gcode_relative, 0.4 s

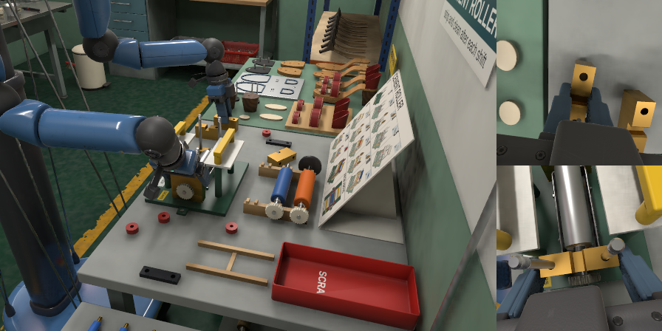R 426 -40 920, 0 60 -80, 100 0 0, 88. L 403 374 880, 20 -2 -98, -12 -99 0, 22. Base. Camera 745 -787 1467, -18 82 -54, 97 24 3

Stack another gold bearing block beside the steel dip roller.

T1 G91 G1 X0.0 Y-18.4 Z35.4
T2 G91 G1 X3.3 Y-28.3 Z47.0 A-0.1 B0.1 C0.8 S8.7
